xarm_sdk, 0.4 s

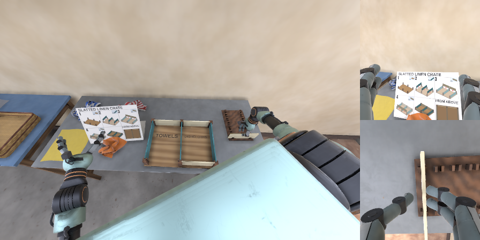R 317 -637 120, 0 0 -100, 90 -43 0, 21, tips 0 -19 145, 12 18 147, -12 18 147. L 509 249 434, 99 -11 -5, -11 -98 -17, 126, tips 0 75 145, 12 -74 147, -12 -74 147. Base. Head -25 55. Camera 116 -31 903, 52 -24 -82, -42 -91 0
right.set_servo_cartesian([317.4, -637.5, 120.0, 180.0, -0.3, 64.5])
right.set_gripper_position(139)
right.move_thumb(0.0, -19.4, 145.2)
right.move_index(11.5, 18.3, 146.7)
right.move_middle(-11.5, 18.2, 146.6)
left.set_servo_cartesian([508.8, 249.4, 434.4, -105.3, -80.0, -81.1])
left.set_gripper_position(850)
left.move_thumb(0.0, 75.1, 145.4)
left.move_index(11.5, -74.1, 146.5)
left.move_middle(-11.5, -74.1, 146.5)
base.move(0.0, 0.0, 0.0)
head.move(-25.0, 54.9)

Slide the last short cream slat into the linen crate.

right.set_servo_cartesian([308.0, -672.8, 104.1, 179.9, 0.0, 64.5])
right.set_gripper_position(138)
right.move_thumb(0.0, -19.7, 145.3)
right.move_index(11.5, 17.9, 147.0)
right.move_middle(-11.5, 18.1, 146.6)
left.set_servo_cartesian([508.9, 249.5, 434.3, -105.2, -80.0, -81.2])
base.move(0.1, -0.2, 0.0)
head.move(-24.9, 54.9)
